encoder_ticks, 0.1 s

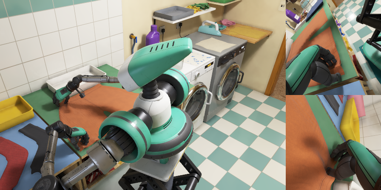R joints 79 15 -71 40 84 -42 -61, 743 -104 887, 43 -16 -89, 39 92 2, 28, tips 15 25 125, 21 70 126, 4 67 125, -12 68 121, -27 71 109. L joints 52 60 -57 117 98 -66 -54, 377 115 886, 3 -4 -100, 15 99 -4, 29, tips 15 -24 125, 21 -69 126, 4 -67 126, -13 -67 122, -28 -70 109. Torso joints 257. Base. Camera -334 727 1791, 41 -72 -55, -87 -49 0
2946,2224,1243,2498,3002,1565,1349,28,15,25,125,21,70,126,4,67,125,-12,68,121,-27,71,109,2641,2727,1396,3381,3162,1292,1433,29,15,-24,125,21,-69,126,4,-67,126,-13,-67,122,-28,-70,109,257,0,0,2048

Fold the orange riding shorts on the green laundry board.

2945,2218,1243,2486,3004,1562,1340,18,15,30,125,21,64,126,4,62,125,-12,64,121,-27,67,109,2639,2724,1395,3376,3163,1294,1429,19,15,-28,125,21,-63,126,4,-61,126,-13,-61,122,-28,-65,109,257,0,0,2048
